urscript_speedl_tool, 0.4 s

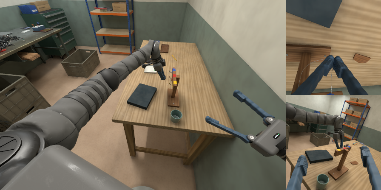R 285 318 261, -52 7 85, 75 -44 50, 124. L 149 503 689, 37 92 14, 12 -20 97, 0. Camera 1430, 0 70 71, 100 0 0

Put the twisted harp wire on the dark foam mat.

speedl(in_tool([0.000, 0.000, 0.000, 0.00, 0.00, 0.00]), a=5) # right
rq_move(0) # right
speedl(in_tool([0.019, 0.014, -0.119, -0.13, 0.17, 0.52]), a=5) # left
rq_move(255) # left
